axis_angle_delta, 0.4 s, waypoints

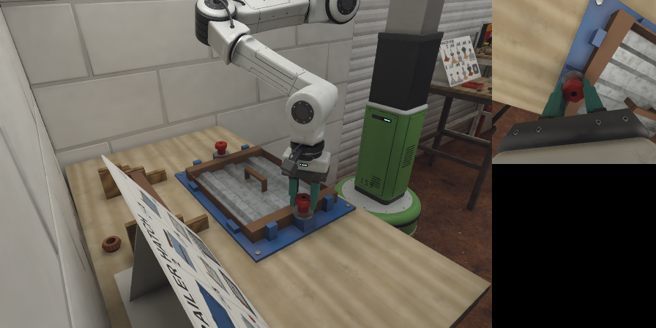R 673 272 75, 0 0 -100, 57 -82 0, 35. Base. Camera 1095 696 493, -47 -74 -48, -83 55 -4

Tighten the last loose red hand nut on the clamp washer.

position: 0.3 0.0 0.0; rotation: -0.01 -0.01 -1.00 50.6; gripper: 0.0
base: 0.0 0.0 0.0
